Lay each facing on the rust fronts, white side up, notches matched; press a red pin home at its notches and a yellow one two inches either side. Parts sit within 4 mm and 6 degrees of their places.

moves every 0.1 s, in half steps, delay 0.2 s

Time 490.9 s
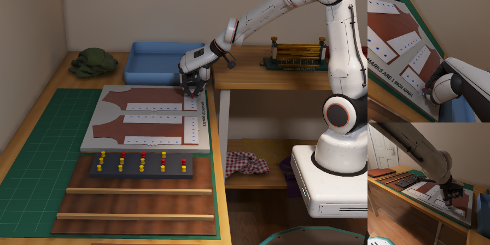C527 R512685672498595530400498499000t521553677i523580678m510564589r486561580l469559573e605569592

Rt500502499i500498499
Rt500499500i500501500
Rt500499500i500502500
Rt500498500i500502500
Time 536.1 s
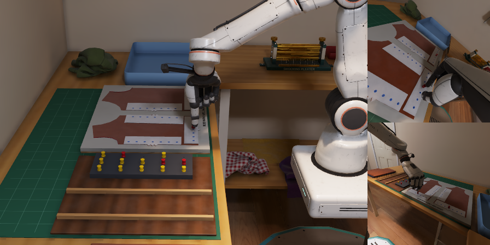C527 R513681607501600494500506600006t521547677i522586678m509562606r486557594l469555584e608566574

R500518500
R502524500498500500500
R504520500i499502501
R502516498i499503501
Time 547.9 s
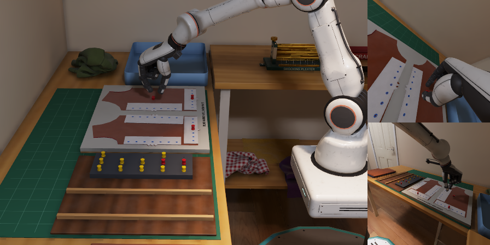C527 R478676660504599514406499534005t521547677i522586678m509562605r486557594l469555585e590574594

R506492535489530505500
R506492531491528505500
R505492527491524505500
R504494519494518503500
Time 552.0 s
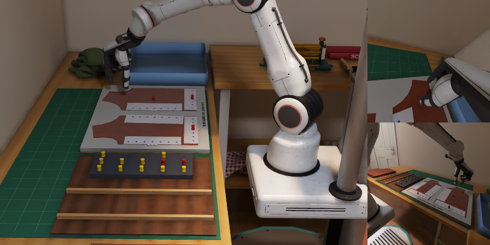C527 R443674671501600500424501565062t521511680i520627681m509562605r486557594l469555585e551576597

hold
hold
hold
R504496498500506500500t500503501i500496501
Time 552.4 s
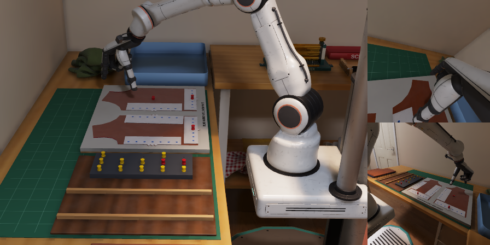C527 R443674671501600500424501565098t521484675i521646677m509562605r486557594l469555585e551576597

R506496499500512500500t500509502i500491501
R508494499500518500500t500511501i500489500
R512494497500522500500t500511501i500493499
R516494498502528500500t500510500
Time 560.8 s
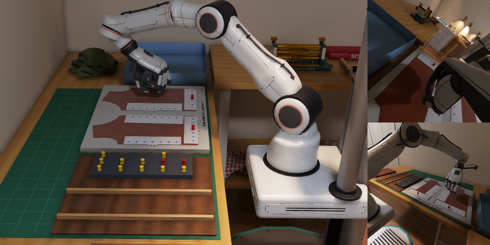C527 R475685670501600500600499504000t525552655i526580657m509562593r486558583l470558575e527598610

hold
hold
hold
hold
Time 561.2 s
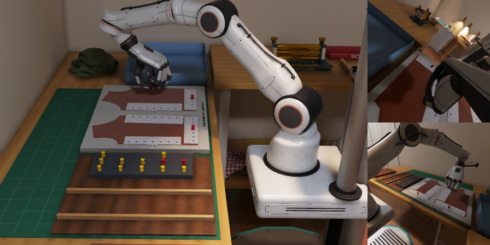C527 R475683670501600500600499504000t524553654i526580657m509563592r486560582l469559574e527598610

R506490497
R511482493498496500500
R513480492496492500500
R515486490492488499500
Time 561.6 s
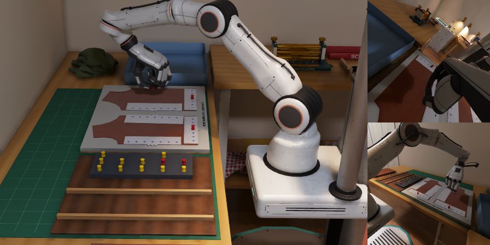C527 R476682670501600499600499504000t524553654i526580657m509563592r486560582l469559574e528597609

R522488487490482499500
R526486485488478499500
R526486483486476496500
R528490481486476496500
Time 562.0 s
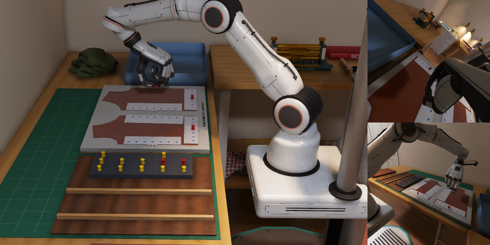C527 R480679667502600493599499516000t524553654i526580657m509563592r486560582l469559574e532591607

R528492481488476497500
R528492481489478495500
R526494481489478495500
R528494481489476495500
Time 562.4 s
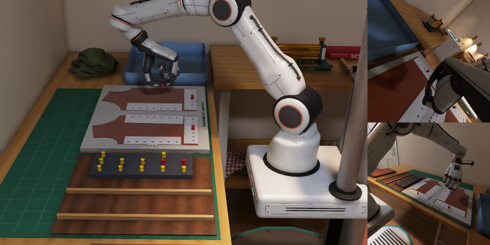C527 R486677663506598484594500533000t524553654i526580657m509563592r486560582l469559574e537586603

R528494481489478493500
R526496481489478493500t501503499r500501499
R526498483489476493500
R526498481489476491500
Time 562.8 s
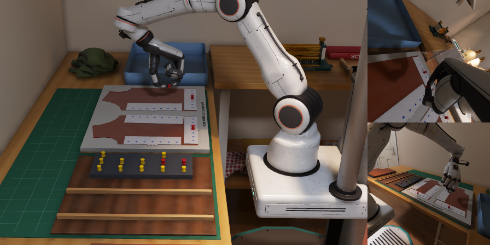C527 R492676658514596476587500549000t524553654i526580657m509563592r486560582l469559574e541582600

R527500479489476491500
R527500479489478491500
R527498479491478491500
R526498481491476491500
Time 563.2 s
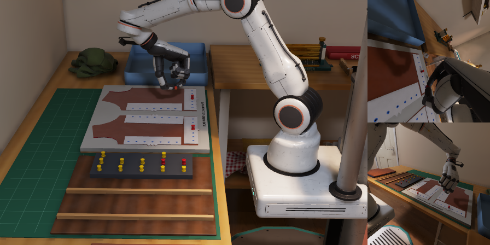C527 R498676654525593471576500565000t525553655i526580657m509563592r486560581l469559574e544579597

R527500479491476489500
R525500479491478489500
R525500479493476489500
R527500479493476489500
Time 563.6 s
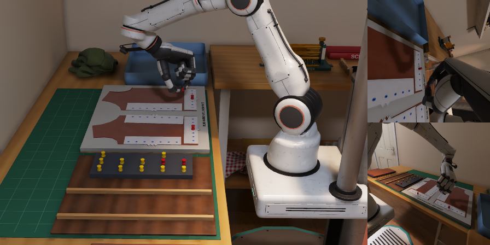C527 R504676649537588470564500577000t525553655i526580657m509563592r486560581l469559574e547577594

R527500477493476489500
R527502479493476489500
R527502479494478487500
R525502477494478487500
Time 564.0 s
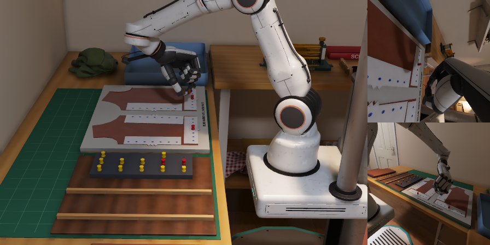C527 R510676645549583474548500588000t525553655i526580657m509563592r486560581l469559574e551574590

R525504477495478487500
R527506477497476488500
R527508477495476487500
R527508477495478487500
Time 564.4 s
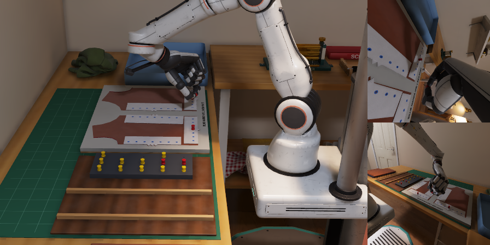C527 R517676641561577480532499595000t525553655i526580657m509563592r486560581l469559574e554572586

R525508477497478488500
R525510477497476488500
R525512479499476488500
R527516477499478488500
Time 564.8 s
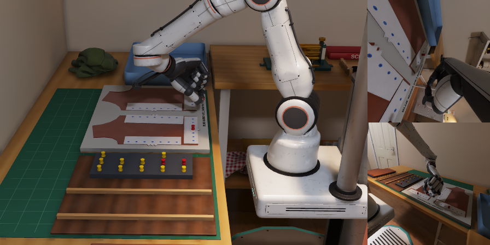C527 R523678636571570490514500599000t525553655i526580657m509563592r486560581l469559574e557570582

R529528475499486492500
R531540476498494496500
R522544485
R509536495
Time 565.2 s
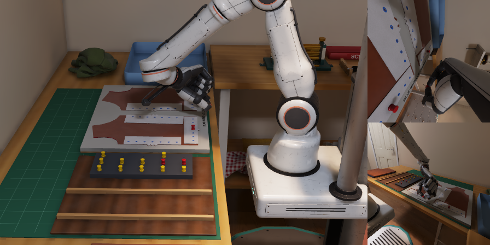C527 R529683632577564500500500600000t525553655i526580657m509563592r486560581l469559574e558570579

R502520500
hold
hold
hold
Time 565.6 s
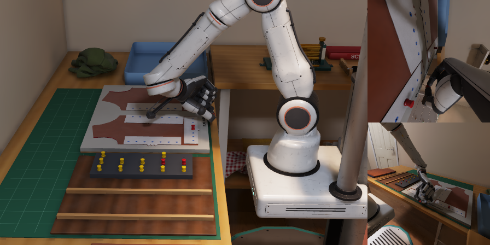C527 R531690630577563500500500600000t525553655i526580657m509563592r486560581l469559574e555571580

hold
hold
R500500502
hold
hold
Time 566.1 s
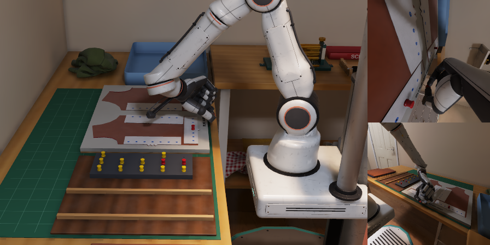C527 R531689630577564500500500600000t525553655i526580657m509563592r486560581l469559574e555571580

hold
R494500499502500500500
R488500499
R486500498
R488500501
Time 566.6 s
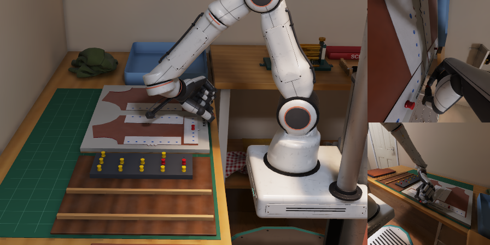C527 R529690630577564500500499600000t525553655i526579657m509563592r486560581l469559574e554571580

R490500501
R490498499
R490498499
R490498501
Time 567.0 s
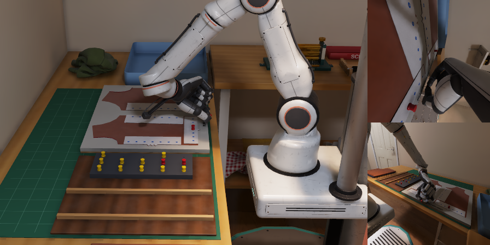C527 R527690630577564500500499600000t525553655i526579657m509563592r486560581l469559574e552572580

hold
hold
hold
R506492499t501506498i501494497m500500499
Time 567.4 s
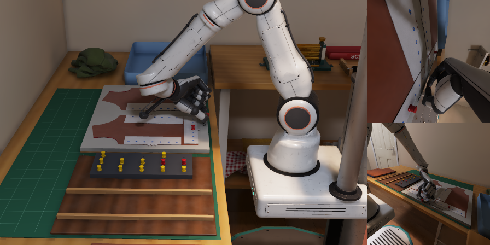C527 R525690631577564500500499600000t525553655i526579657m509563592r486560581l469559574e551573581

R510482499i501493496m500500498r500500499l501500499
R504462497t501507497
R493448491500502500500t501507497m500501498r500501498l500500499
R471448472500510500500
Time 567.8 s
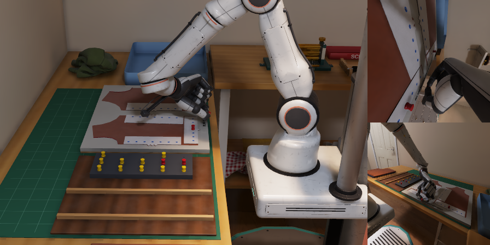C527 R526685630577564500500499600000t525553655i526579656m509563590r486560581l469559573e555571580

R447456455498518498500
R430468443498520498500
R427480437498522498500
R425490434498522498500
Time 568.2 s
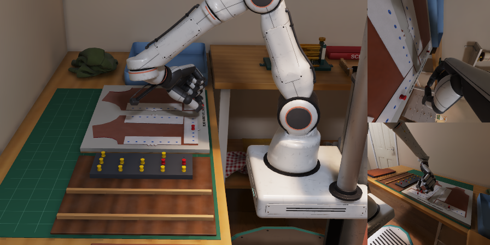C527 R516676621576564493510499599000t525553655i526579656m509564589r486561580l469559573e551572578

R424498432498522500500
R424504432498522500500
R427506435498524500500
R427514435498524500500
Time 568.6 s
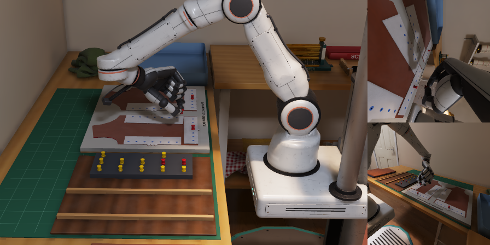C527 R499674607574564481525499597000t525553655i526579656m509564589r486561579l469559573e537580577

R429522437498522500500
R442530447498514500500
R455534458498508500500
R477534477
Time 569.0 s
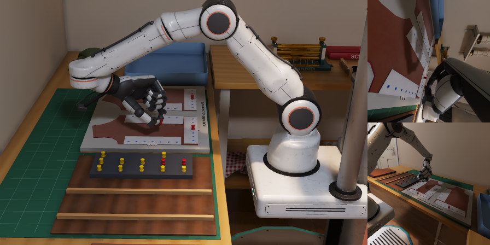C527 R484679593571564471539498592000t525553655i526579656m509564589r486561579l469559573e522592575

R491532491498504502500
R498520498
hold
hold
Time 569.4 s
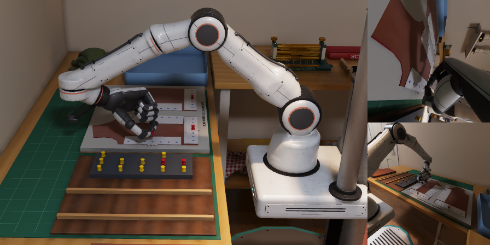C527 R480685589571564469541499591000t525553655i526579656m509564589r486561579l469559573e518597575

hold
R502498500498496500500
R502496500496494498500
R502496500493490495500
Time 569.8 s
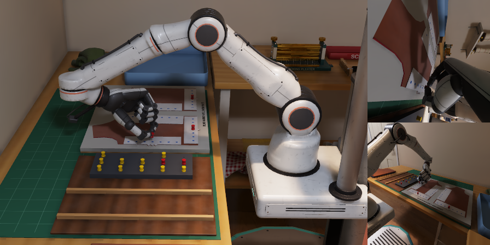C527 R480685590571563469540500592000t525553655i526579656m509564589r486561579l469559573e518596575

R502496500491488493500
R502498498491484491500
R502498498491482491500
R502500498491484491500
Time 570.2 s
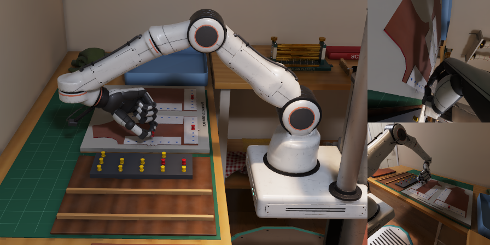C527 R481684590577558472531504595000t525553655i526579656m509564589r486561579l469559573e517597574

R502500500493488491500
R502500500495490493500
R502500500497492496500
R502498500
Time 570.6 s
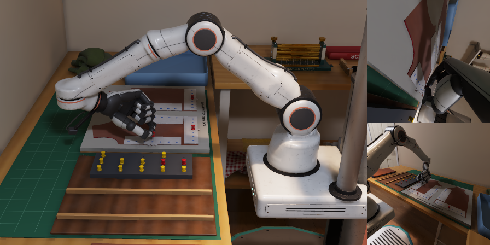C527 R481684590583551477522507597000t525553655i526579656m509564589r486561579l469559573e516599572

hold
hold
hold
R502502500
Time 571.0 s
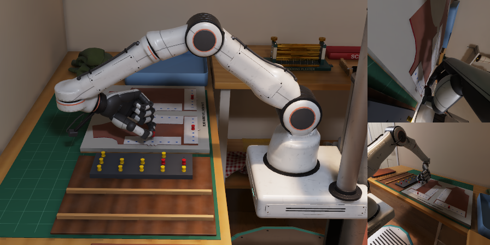C527 R481684590584550479520508598000t525553655i526579656m509564589r486561579l469559573e516599572

R500504500
R500504500500500498500
R500504500
R502506498
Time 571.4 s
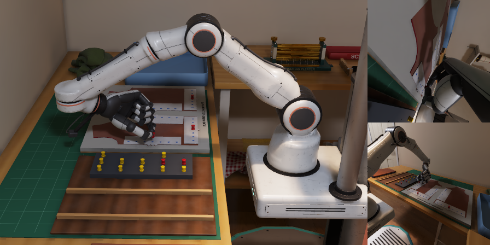C527 R481685590584550479520507598000t525553655i526579656m509564589r486561579l469559573e515600572

R502504500
hold
R500500500
R500502500
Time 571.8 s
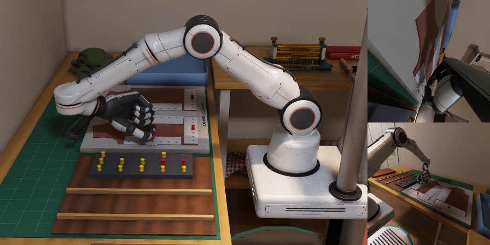C527 R481686589584549479520507598000t525553655i526579656m509564589r486561579l469559573e515601572

R502502500
R502502500
R502504500
R502506500
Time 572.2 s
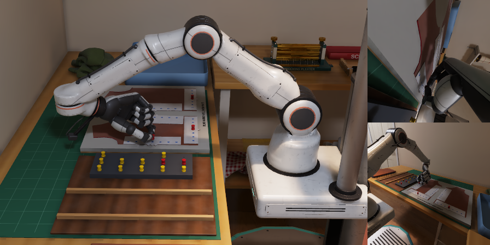C527 R481687589584549479520507598000t525553655i526579656m509564589r486561579l469559573e514601572

R502508500
R502506500
hold
hold
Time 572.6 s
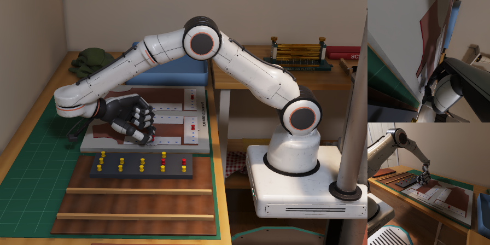C527 R481688589584549479520507598000t525553655i526579656m509564589r486561579l469559573e514601572

Rt500505498i501495498
Rt500502499i500498499
Rt500499500i500501500
Rt500498500
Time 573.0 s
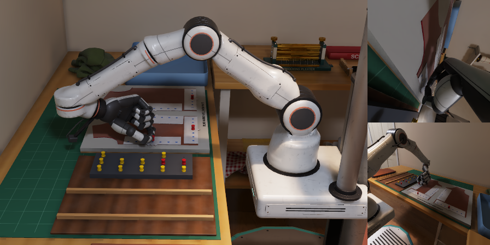C527 R481688589584549479520507598000t525553655i526579657m509564589r486561579l469559573e514601572

Rt500497500i500502500
Rt500497500i499503500
Rt500495500i499506500m500499502r500499502l500499502
Rt500494500i499507500m500499508r500500505l500500504
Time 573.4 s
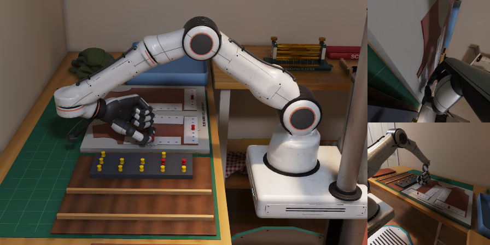C527 R481688589584549479520507598001t525550655i526581656m509564589r486561579l469559573e514601572

Rr500498505l500499505
Rt500498500m499500509r500497509l501499504
Ri500501500m499499508l502496505
Rm500498506r499501505l501498506
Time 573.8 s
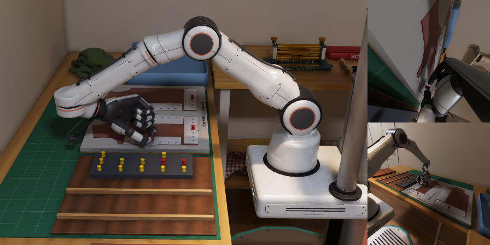C527 R481688589584549479520507598010t525544655i525588657m509563597r486559586l468558578e514601572

Rm500499505r500500503l501498504
Rr500500503l501500503
Rr500499502l501500502
hold
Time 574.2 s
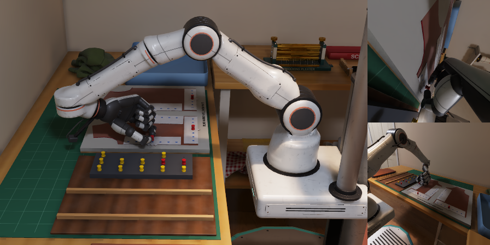C527 R481688589584549479520507598009t525545655i525589657m509561605r486558593l470555584e514601572

hold
R490488503
R479476506500500502500
R481466508501500510500
R487460506502500520500
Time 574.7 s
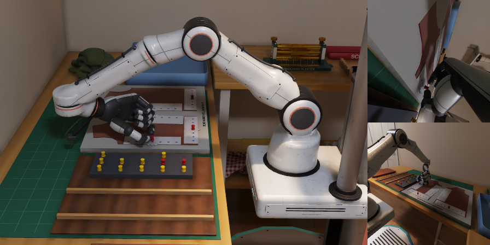C527 R478686590584550479520507598009t525545655i525589657m509561605r486558593l470555585e513602572

R496458503503500529500
R502462500502500534500
R506462501502500536500
R506464501502500536500
